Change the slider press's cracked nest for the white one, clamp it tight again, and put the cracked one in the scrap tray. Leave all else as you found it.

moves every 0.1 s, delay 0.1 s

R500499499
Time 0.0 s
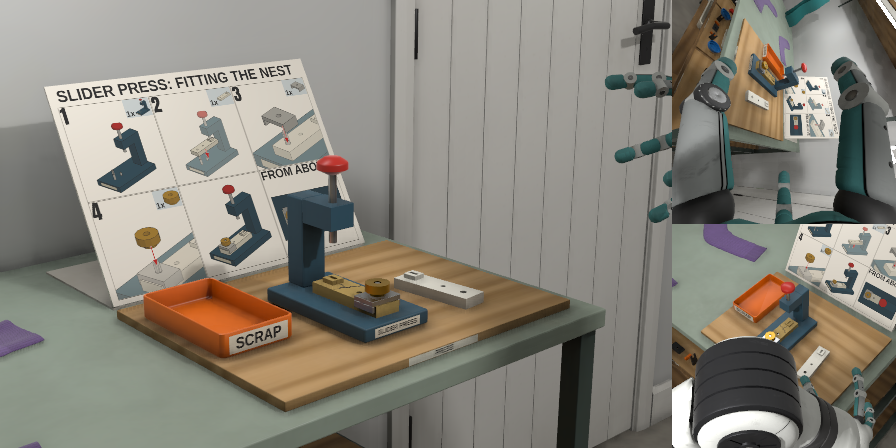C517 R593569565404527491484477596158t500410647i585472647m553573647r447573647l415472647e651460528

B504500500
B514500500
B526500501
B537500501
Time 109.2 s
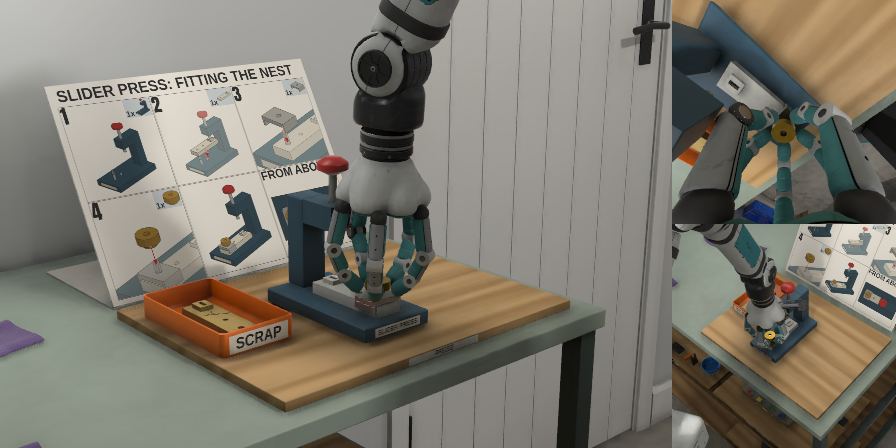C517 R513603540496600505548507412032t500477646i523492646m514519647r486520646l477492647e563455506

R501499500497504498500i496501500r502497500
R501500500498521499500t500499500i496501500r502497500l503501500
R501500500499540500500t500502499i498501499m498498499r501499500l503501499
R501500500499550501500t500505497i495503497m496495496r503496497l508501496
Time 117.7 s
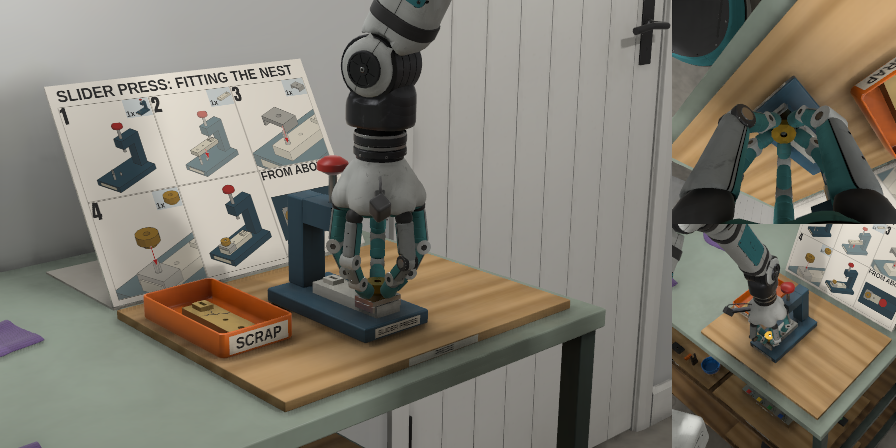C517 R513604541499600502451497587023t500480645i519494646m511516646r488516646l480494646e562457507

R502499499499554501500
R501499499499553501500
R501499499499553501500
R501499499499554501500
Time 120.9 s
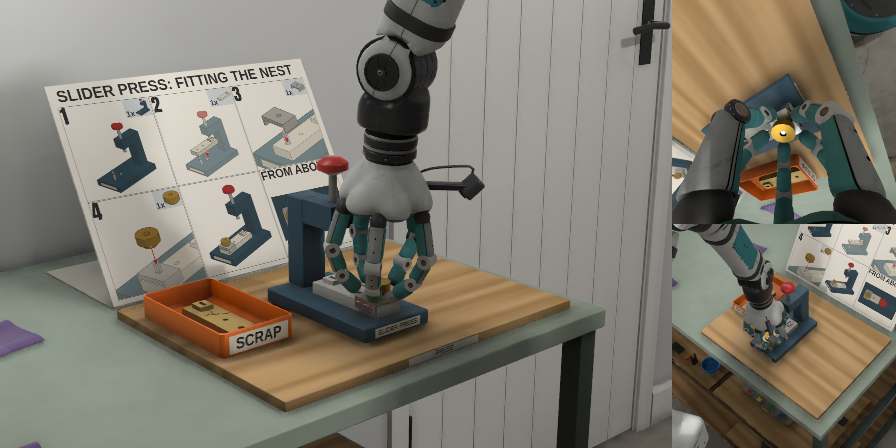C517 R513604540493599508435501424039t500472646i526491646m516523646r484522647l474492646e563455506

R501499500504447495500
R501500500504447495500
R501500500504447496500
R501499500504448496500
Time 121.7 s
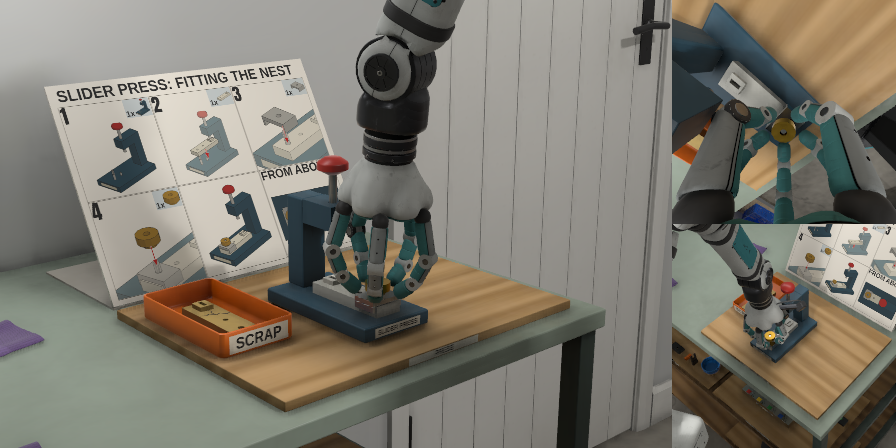C517 R513604540493599508548511413039t500472646i526491646m516523646r484522647l474492646e563455506

R501499500499500499500t500501500i499500500r501499500l501500500
R500499500497500498500t500504500i496501500m498497500r503496500l504501500
R500499501497501498500t500505500m497496500
R501500501497501498500t500505500i496502500r503495500l504501500
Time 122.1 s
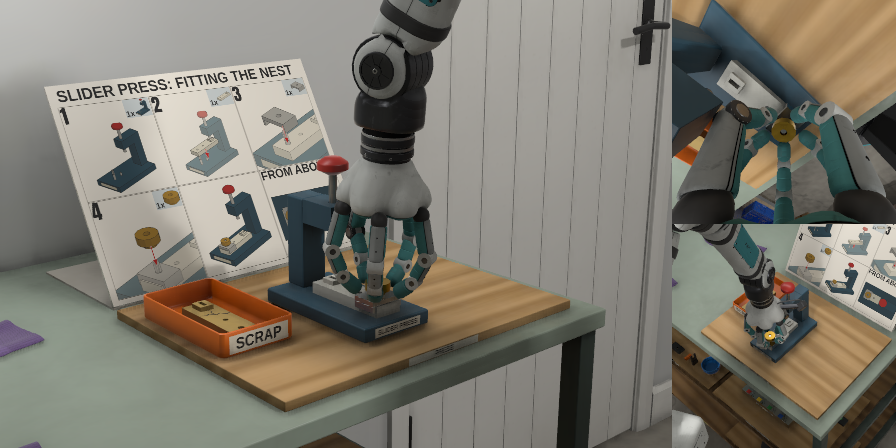C517 R513604540495600506548508413036t500474646i525492647m516522646r485521647l476492646e563455506

R501500500497500497500t500505500i495502500m497496500r503496500l505501500
R500499500497504498500t500504500m497496500l504501500
R500499500498521499500t500501499i498501499m499498499r502497498l502501499
R501499500499540500500t500504498i493502496m497495497r504494496l506502497
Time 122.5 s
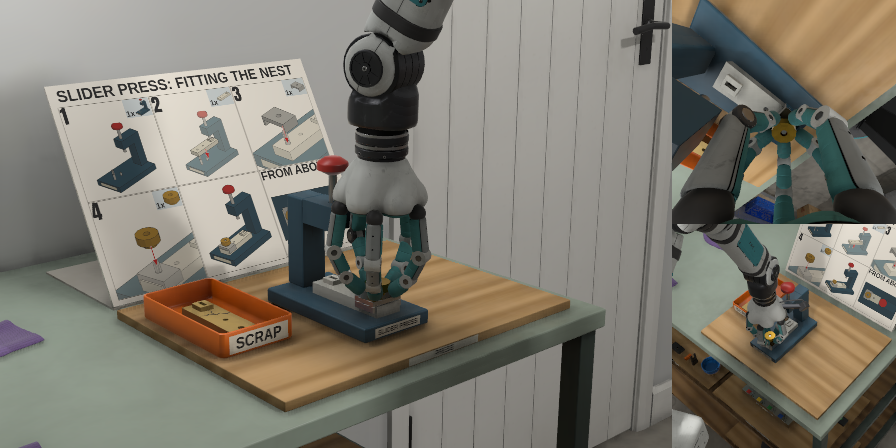C517 R513604540498600502542503409026t500479647i521493647m513517647r488517647l479494647e562457507

R501499500499550501500t500507496i489504494m494492494r507490494l510502494
R501499500499553502500t500508496i489504494r506491494l511502494
R502499500499553501500
R502498500499553501500m494494496
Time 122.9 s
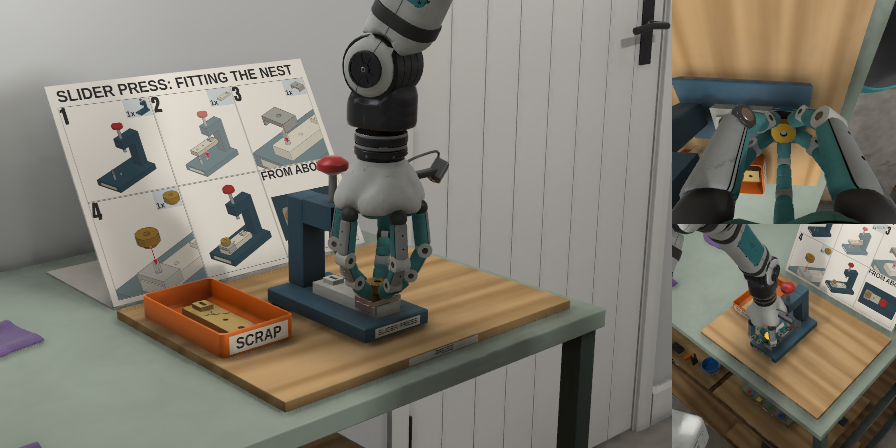C517 R513604540498600502471501404023t500480646i520494646m512516645r489515646l480494646e562457507

R501498500499554501500i491503495l510501495
R501498500499554501500
R502498499499554501500
R502498499499554502500
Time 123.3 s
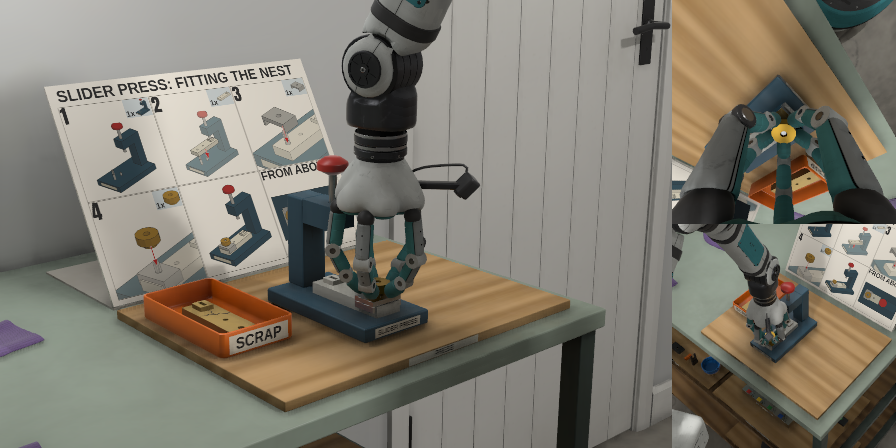C517 R513604541498600502412500453023t500480646i519494645m512516645r488515646l480494646e562457507

R501498499499553502500
R501498499499553501500
R501498499499554501500
R501498499499554501500
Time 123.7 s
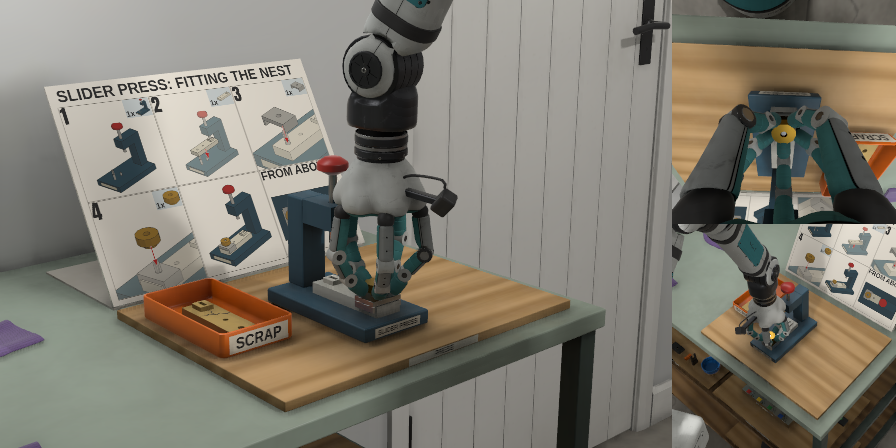C517 R513604541498600502404498529023t500480645i519495645m511516645r488516646l480494646e562457507

R501498499499554502500t500506497i491501496r507491495l511500495
R501498499499554502500
R501498499499554502500
R501499499499553501500
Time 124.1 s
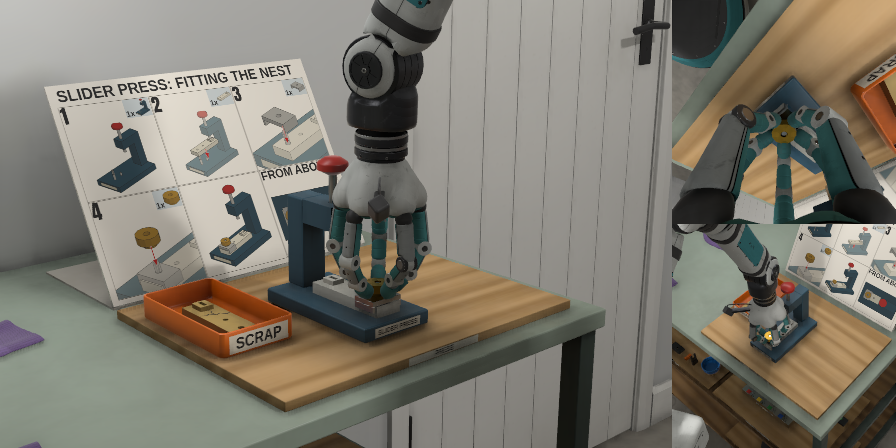C517 R513604541498600503454497589023t500480645i520494646m512517645r488516646l480494646e562457507

R501499499499553501500
R501498499499554502500
R501499499499554502500
R501499499499554502500
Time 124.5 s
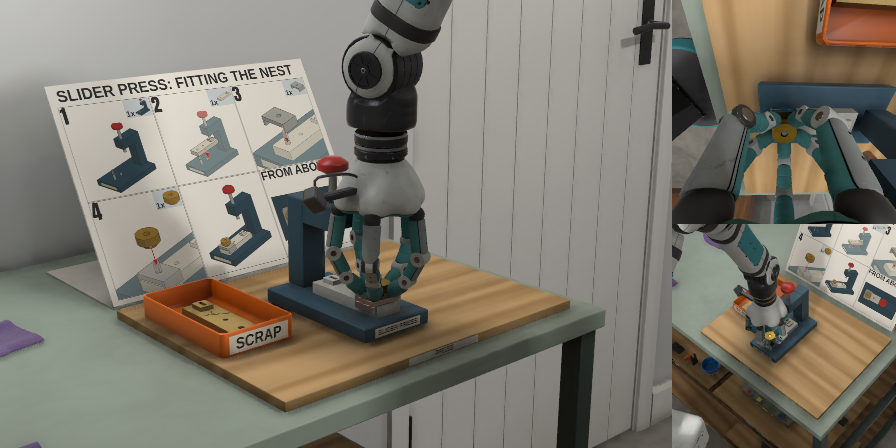C517 R513604541499600502530498595023t500480645i520494646m512516646r489516646l481494645e562457507

R501498499499554501500
R501498499499551501500t500505498i491501496m495495497r505493496l508500497
R501498499500534502500t500502499i497501499m498498499r502497499l503500499
R501498499502514503500t500500499i500501500m500501500r499500500l499500500
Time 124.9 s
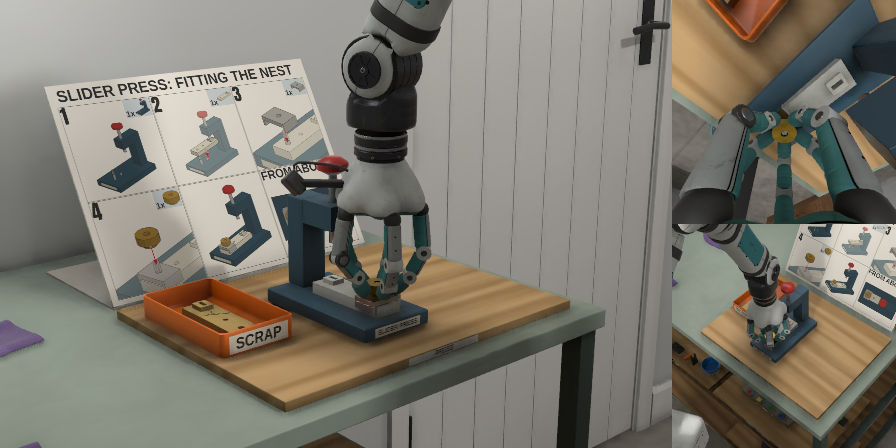C517 R513604540499600502587500550023t500480646i520494646m513516646r489516646l481494645e562457507

R501498499503502503500t500500499i501500500r499501500
R501498499503500503500t500499500m500501500l499500500
R501498499503500503500t500499500i500500499r499501500l499499500
R501498500503497502500t500497500i502499499m501502499r498502500l497499500
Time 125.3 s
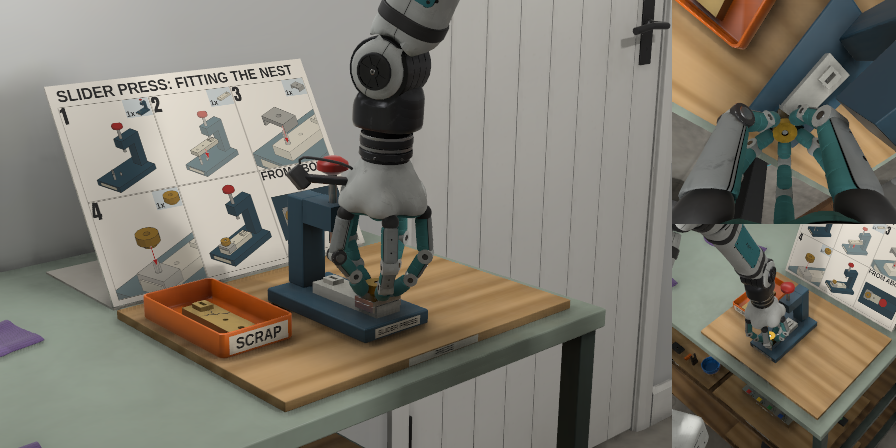C517 R513604540495600506589502545027t500479645i522494647m514518646r488517646l479494646e563456506

R501498500503480500500t500496500i504498499m502504499r497504500l496498500
R501499500504460498500r498503500l497499500
R501499500504449496500t500497501m502503501r497504500l497499501
R501499500504447495500t500498501i502499501l498499501
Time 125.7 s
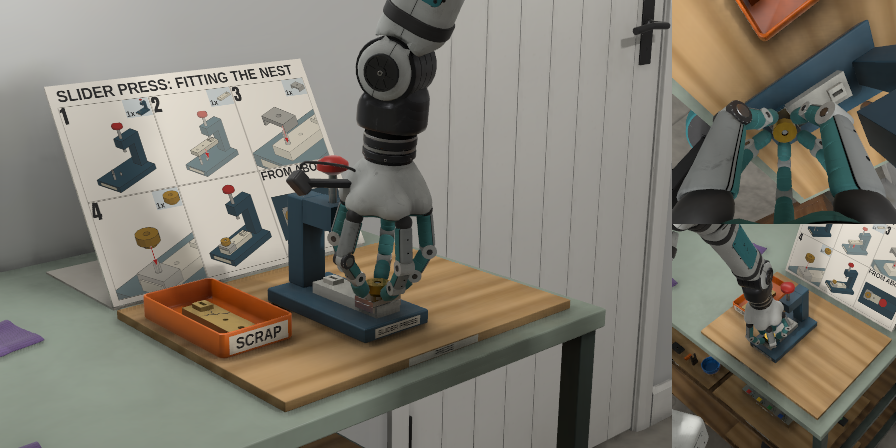C517 R513604540493599509566498575034t500475646i525492646m515521645r486520646l476493646e563455505

R501499500504447495500t500498501l498499501
R501499500504447496500
R501499500503447496500t500499500
R501499500503447495500t500499500
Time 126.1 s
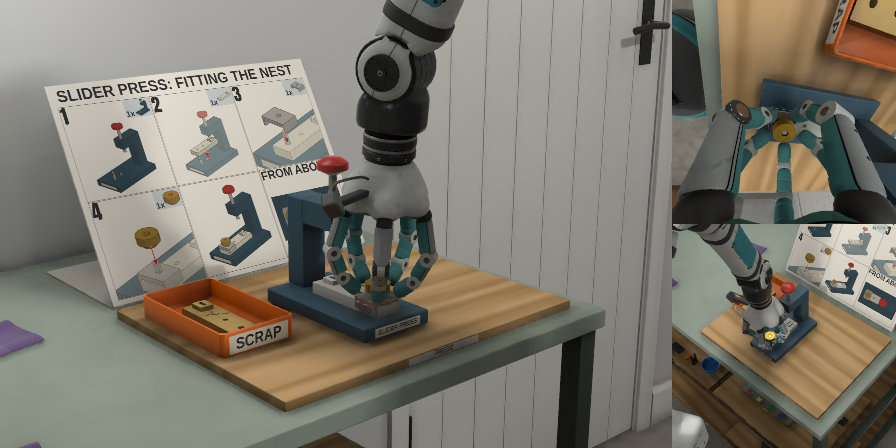C517 R513603540493599509493491599039t500473646i527491646m516522646r484522646l474492647e563455505

R501499500504447495500
R501499500504446496500
R501499500504446496500
R501499501504447496500
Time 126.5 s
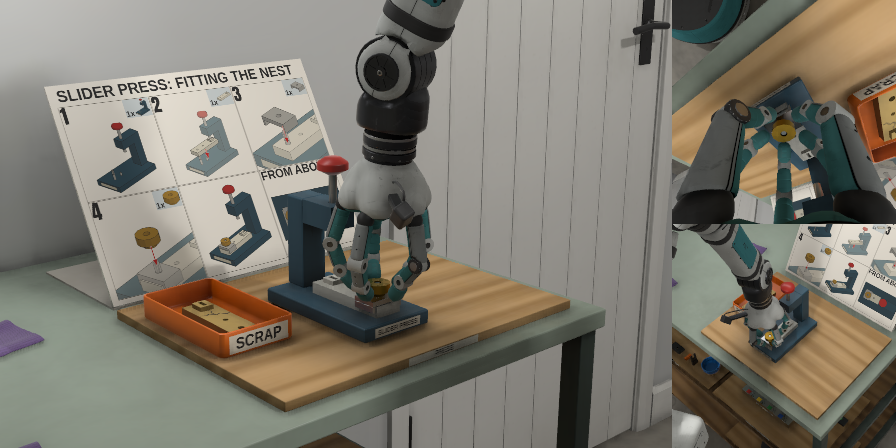C517 R513603540493599509424489564039t500472646i527491646m516522646r484523646l474492647e563455505

R501500500504447496500
R501500500504447495500
R501499500504447495500
R501499500504447496500
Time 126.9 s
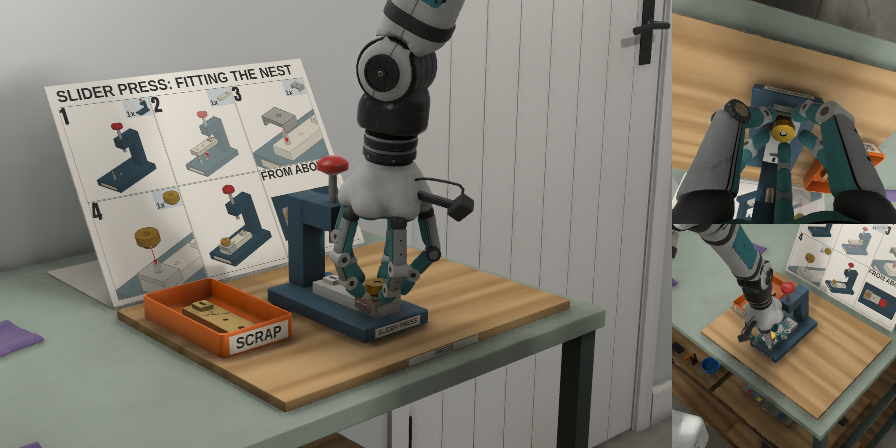C517 R513604540493599509401494491039t500472646i527491646m516522646r484523646l474492647e563455506

R501499500504447496500
R501499500504447496500
R501499500504447495500
R501499500504446495500
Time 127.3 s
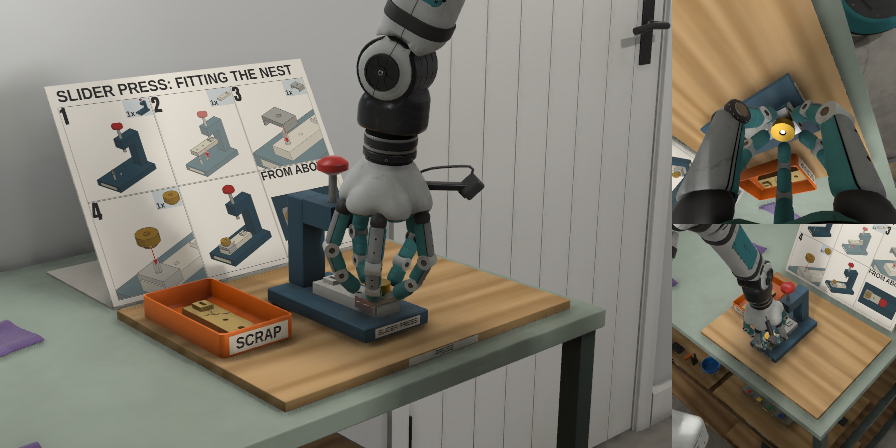C517 R513604540493599508435502424039t500472646i527491646m516522646r484523646l474492647e563455506

R501499500504446496500
R501499500504447496500
R501499501504447496500
R501499500504449496500
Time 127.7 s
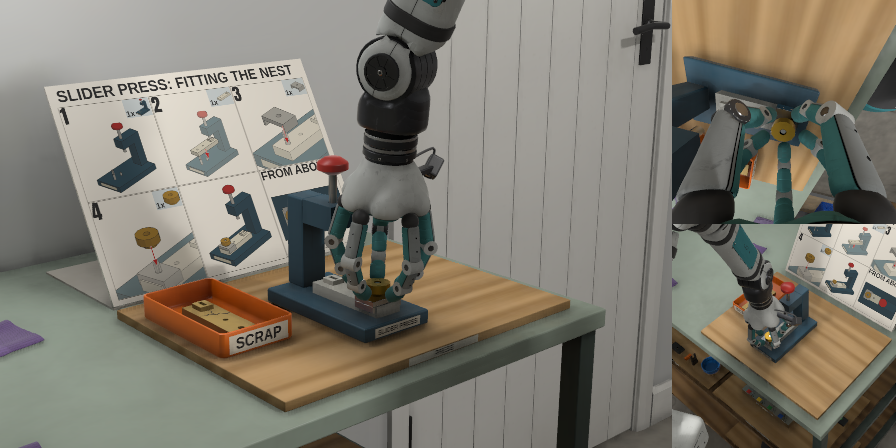C517 R513603540493599508509509401039t500472646i527491646m516522646r484523646l474492647e563455506

R501499500502467497500
R501499500501487499500
hold
R501499500500500500500
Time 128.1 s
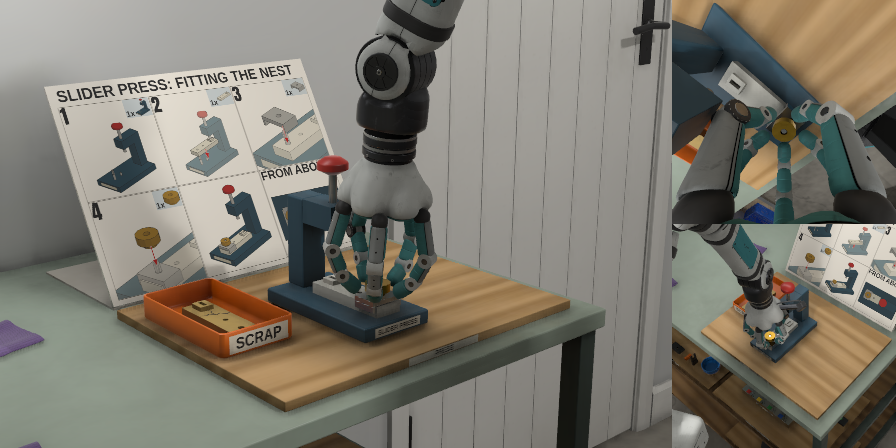C517 R513603540493599508547511412039t500472646i527491646m516522646r484523646l474492647e563455506

R501499500
Rt500501500i499500500m499499500r500499500l501500500
R501500500499500499500t500505500i496501500m497496500r502496500l505501500
R501500500498500498500
R501500501497500498500t500505500i495502500m497496500r503496500l505501500
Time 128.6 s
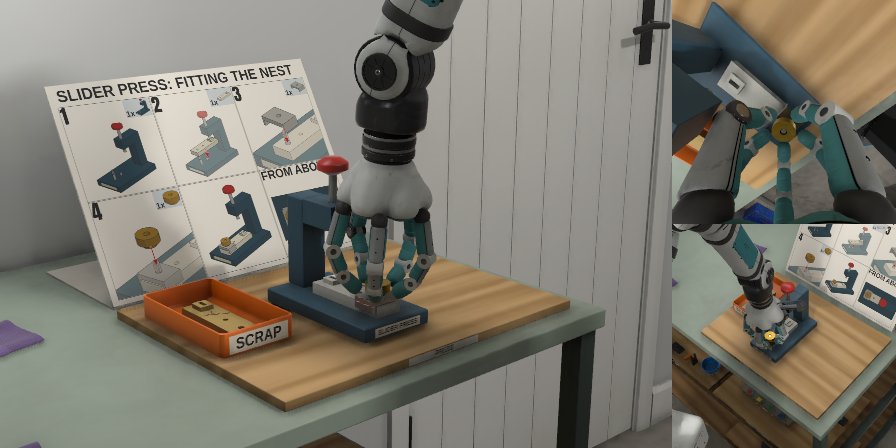C517 R513604540494600507547509412035t500475647i525492647m515520647r485521647l476492647e563455506

R501500501497500498500t500505500i495502500m497496500r503496500l505502500
R501500500497500498500t500504500i495502500r503496500
R501500500497502498500t500502499i497501498m498497498r502498498l504501498
R501500500498519499500t500506496i491503495m494492495r505493495l510503494
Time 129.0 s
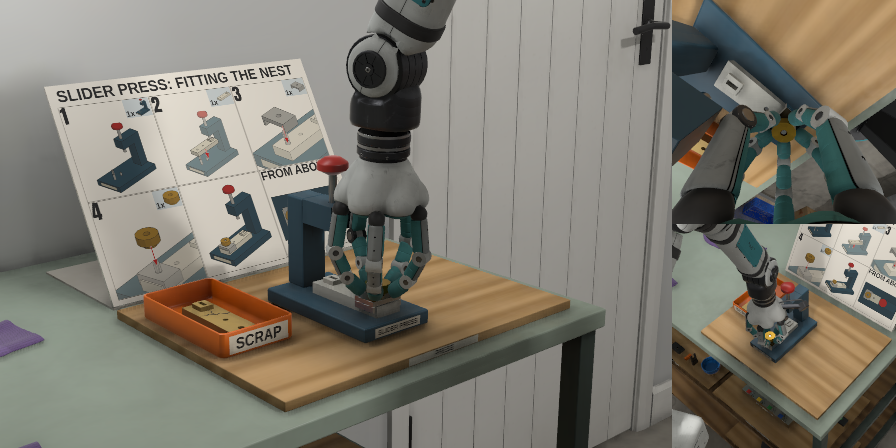C517 R513604540497600503547504412026t500479647i521493647m513517647r488517647l480494647e562456507

R501500500499538500500t500510494i485505491m490487491r509488492l516505490
R501499500499550501500t500514492i481506488m487484488r511484489l522506487
R501499500499553501500t500515492i480506488m487483487r511484489l523506486
R501499500499554501500
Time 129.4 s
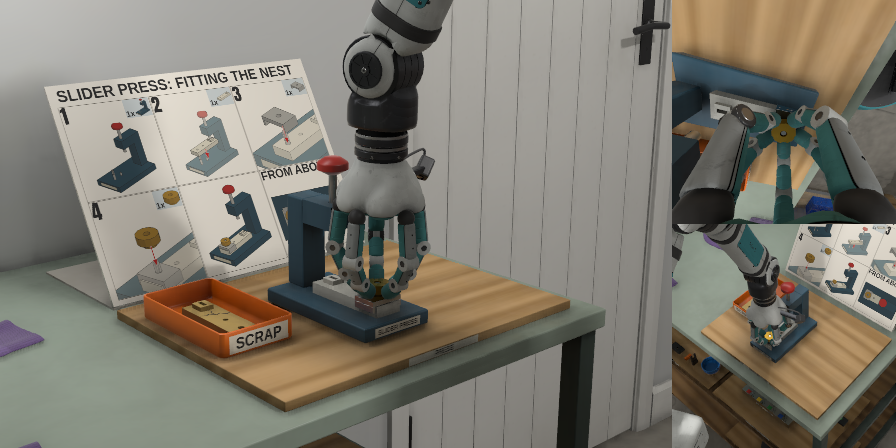C517 R513604540498600502493502400022t500480645i519494645m512515645r489515645l481495646e562457507

R501499500499554501500r512485489l522505487
R502499500499554501500t500514492m487484488
R502499500499554501500
R502499499499554502500l523504486
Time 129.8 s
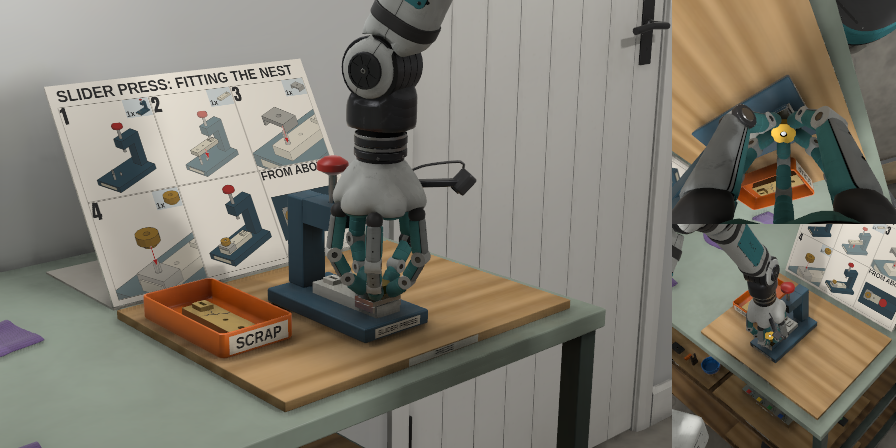C517 R513604540499600502424500435022t500481645i519495645m511515645r489515645l481495646e562457507

R502499499499554502500
R502499499498554501500
R502499499498554501500
R502499499499554501500
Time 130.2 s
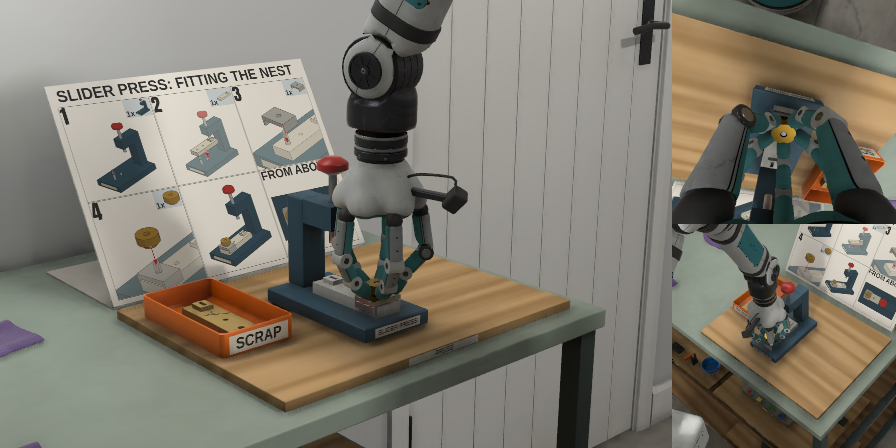C517 R513604541499600502400498509022t500481645i519495645m511516645r488515645l481495646e562457507

R502499499499554501500
R502499499499554502500
R502499499499554502500i481503489m487483487l523503486
R501499499499554501500
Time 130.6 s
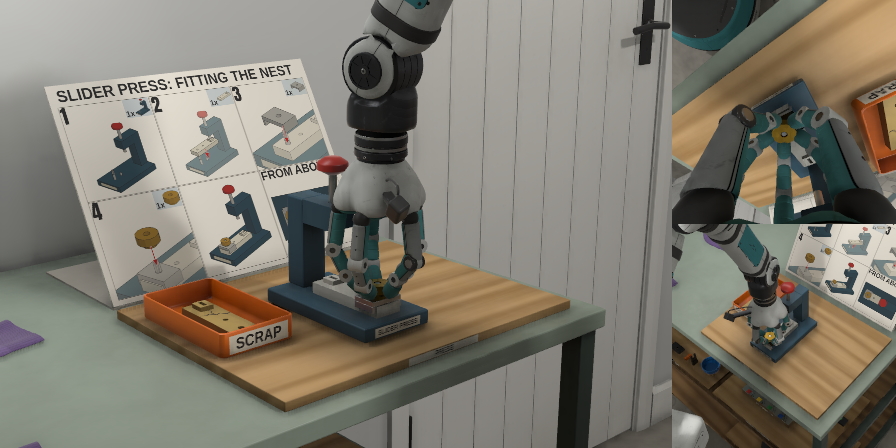C517 R513604541498600502436497577022t500481645i519495645m512516646r489515645l481495645e562457507

R501499499499554501500
R501499499499551502500t500513493i481504489m485484486l523502487
R501499499499547502500
R501499499499541501500i481506489m483485486r509483489l523501487
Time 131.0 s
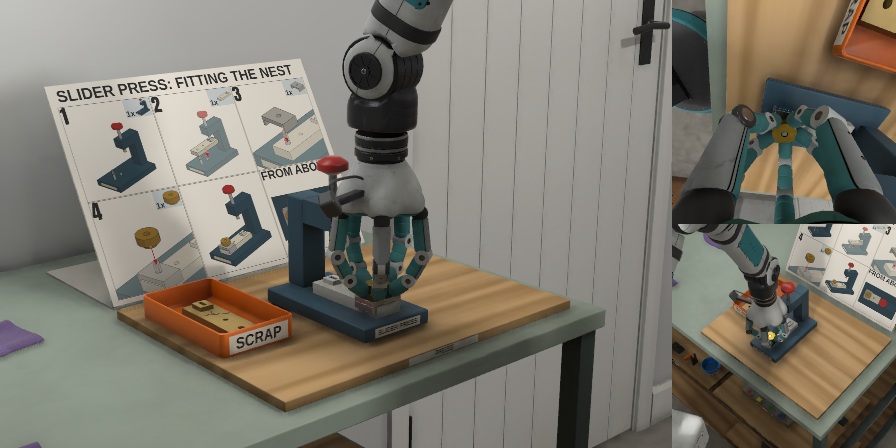C517 R513604541498600502507498600022t500481645i519493645m514515646r491516645l481495645e562457507

R500499499499536501500
R500498500500531501500i481508488m479486486r506482489l521500488
R500498500500526501500
R500499500500516500500i481510488m478488486r504481489
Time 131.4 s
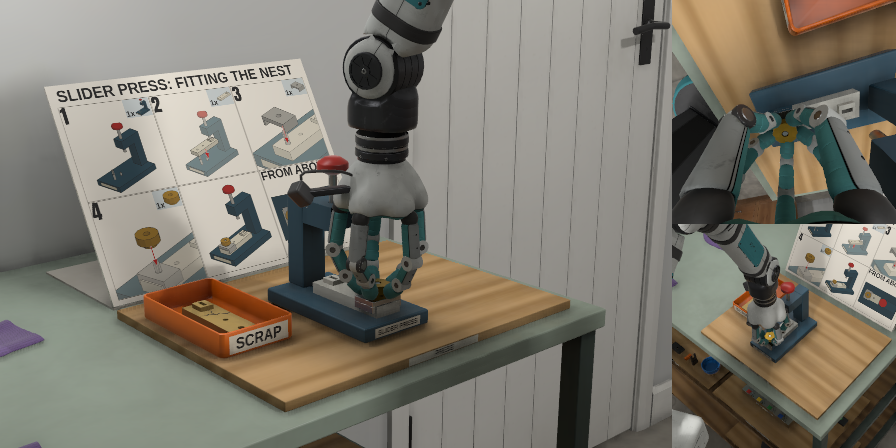C517 R513604540499600502554499584023t500481645i518491645m516514646r493517645l483496645e562457507

R500498500500507500500
Ri482512488m477488485r503480489l521499488
hold
Rt500511494i484508490m480489488r503483491l518499490
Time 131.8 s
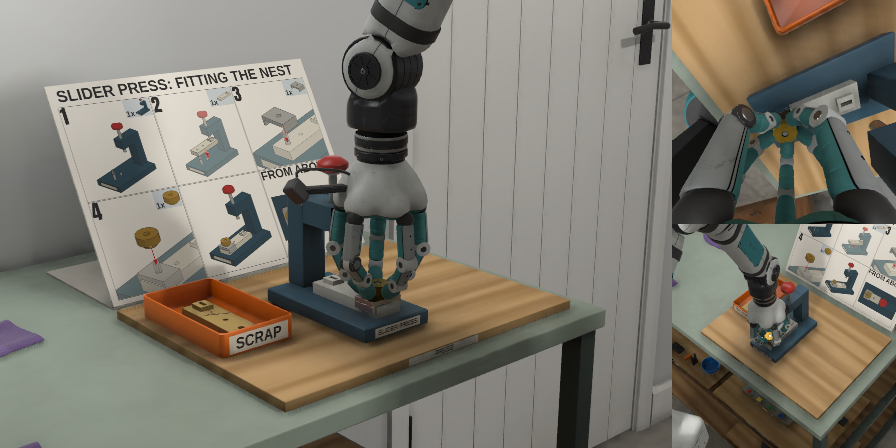C517 R513604540499600502561499579023t500481645i518492645m515514646r493517645l483495645e562458507

R501498500501500501500t500505498i493504497m492495496r501493497l508500497
R501498499502498502500t500499500i500499500m501500500r501500500l500501500
R501497499503496503500r500501500l499500500
R501497500503496503500t500499500i500500499r499500500
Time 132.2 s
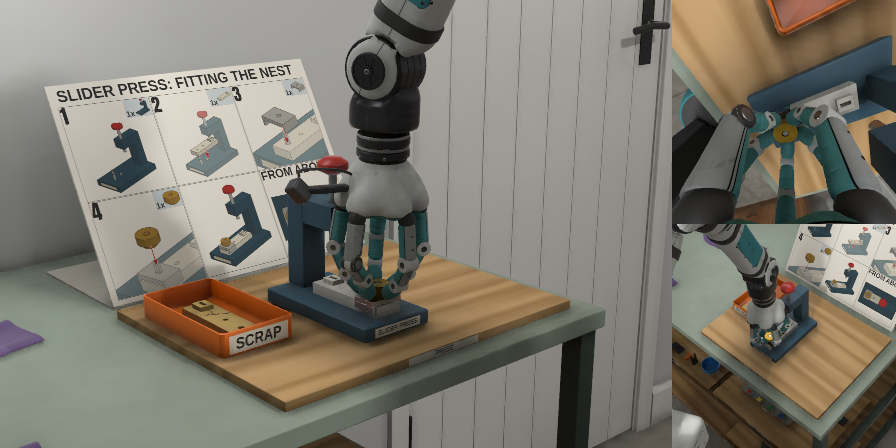C517 R513604540497600504559499581026t500480645i520491646m517515646r493519645l482495646e562457507

R501497500503496502500i500500499m500500499r499500499l499499499
R501497499503496502500t500498499i502500499m500502499r498501499l498499499
R502492499503497502500t500494500i506499500m502506500r495504500l494498500
R503485498t500497500i502501500m499503500r496501500l497499500
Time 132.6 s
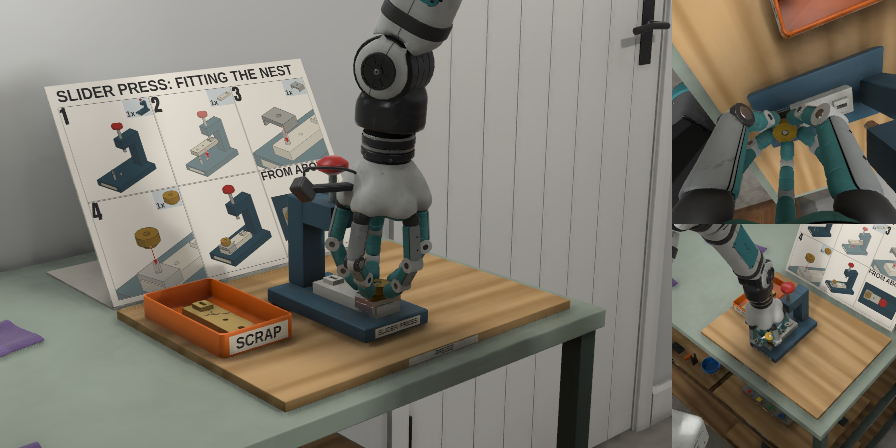C517 R513603540493599508554497584029t500478645i521491645m517516646r491520645l480494645e563455506

R509480492501499503500t500495501i504500501m500505501r495503501l495498501
R516479484501499507500t500494501i506499501m501506501r494504501l494497501
R524478475503499511500t500490501i510498501m504509500r493507501l490496501
R530478468505500513500t500488501i512497501m506510500r492509501l489496501
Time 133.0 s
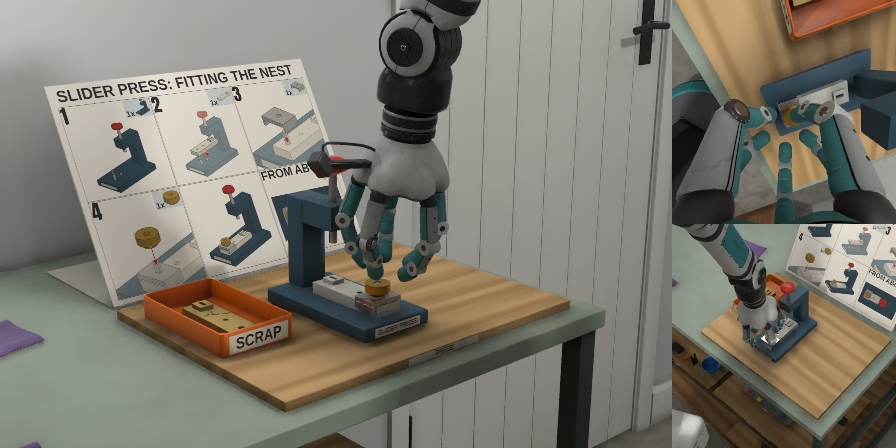C517 R517595535486598510553499585041t500471646i526490646m518523647r485524646l473492646e569448502

R531481467506500513500t500488500i512497500m507510500r492510500l488496500
R528483470505500512500t500488500i512496500m507510500r492510500l488496500
R521488478504500509500t500490500i511497500m506509500r493509500l489496500
R514491485503500507500
